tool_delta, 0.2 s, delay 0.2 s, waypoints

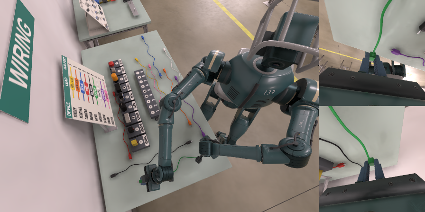R -124 872 32, -55 83 -11, 19 0 -98, 15. L 263 875 207, 42 87 25, -52 0 86, 15. Base. Camera 1740, -4 88 47, 100 5 0

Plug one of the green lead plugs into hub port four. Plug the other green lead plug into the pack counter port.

R509499476514519526485 L505485480495519491485 B500500500
